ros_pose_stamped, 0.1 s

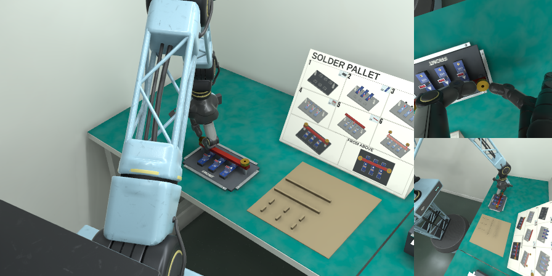R 737 301 53, 7 9 -99, 54 84 11, 23, tips 0 -25 157, 30 124 157, 0 22 160, -30 123 159. Camera -319 -404 1022, 67 43 -61, 50 -86 -6
pose: {position: {x: 0.7375, y: 0.3008, z: 0.0526}, orientation: {x: 0.281, y: 0.958, z: 0.052, w: 0.019}}
gripper: {position: 0.0232}
thumb: {thumb_x: 0.0000, thumb_y: -0.0247, thumb_z: 0.1573}
index: {index_x: 0.0303, index_y: 0.1244, index_z: 0.1573}
middle: {middle_x: 0.0000, middle_y: 0.0218, middle_z: 0.1602}
ring: {ring_x: -0.0303, ring_y: 0.1231, ring_z: 0.1585}

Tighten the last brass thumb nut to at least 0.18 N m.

pose: {position: {x: 0.7376, y: 0.3004, z: 0.0524}, orientation: {x: 0.058, y: 0.996, z: 0.060, w: 0.000}}
thumb: {thumb_x: 0.0000, thumb_y: -0.0245, thumb_z: 0.1574}
index: {index_x: 0.0303, index_y: 0.1247, index_z: 0.1570}
middle: {middle_x: 0.0000, middle_y: 0.0219, middle_z: 0.1601}
ring: {ring_x: -0.0303, ring_y: 0.1250, ring_z: 0.1572}
